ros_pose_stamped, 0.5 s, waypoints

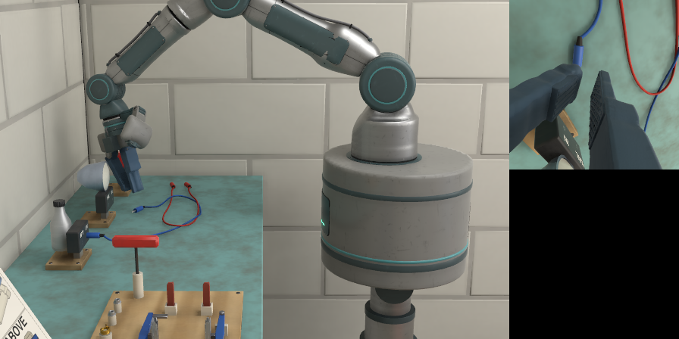R 628 -16 67, -28 13 -95, -81 51 30, 14. Base. Camera 199 1620 552, 8 -96 -26, -100 -8 0
pose: {position: {x: 0.6282, y: -0.0160, z: 0.0673}, orientation: {x: 0.482, y: -0.863, z: -0.123, w: 0.091}}
gripper: {position: 0.0140}
base: {forward: 0.0000, left: 0.0000, turn_left: 0.000}

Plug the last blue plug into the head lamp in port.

pose: {position: {x: 0.6448, y: -0.0210, z: 0.0655}, orientation: {x: 0.542, y: -0.819, z: -0.158, w: 0.107}}
base: {forward: -0.0001, left: 0.0000, turn_left: 0.000}
